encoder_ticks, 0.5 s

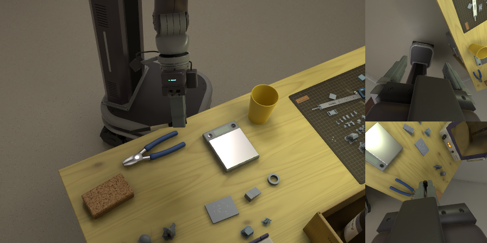R joints 63 30 60 89 -2 -35 -73, 249 -552 181, 28 -51 -81, 11 -82 56, 9. L joints -31 37 12 99 0 32 31, 413 -22 299, 0 0 -100, 0 -100 0, 94. Torso joints 847. Camera 377 -1054 941, -13 55 -83, 95 30 5
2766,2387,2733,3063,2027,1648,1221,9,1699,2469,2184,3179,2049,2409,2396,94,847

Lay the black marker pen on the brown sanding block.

2825,2498,2629,2952,2039,1899,970,0,1699,2469,2184,3179,2048,2409,2397,94,847
